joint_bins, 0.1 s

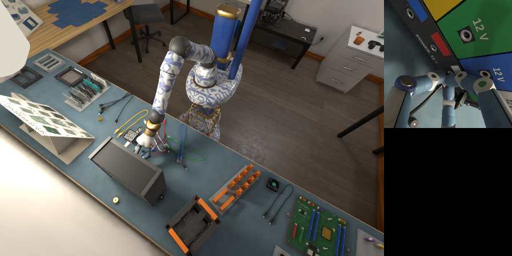R joints 12 47 7 98 8 -14 48, 731 -78 73, 75 -7 -65, 24 -90 37, 3, tips 0 -12 146, 3 2 142, -11 7 146. Torso joints 516. Base. Camera 938 270 953, -49 -18 -85, -44 90 7

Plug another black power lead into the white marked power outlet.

129 126 128 131 128 127 128 0 128 126 130 130 129 129 125 130 130 128 128 128 128
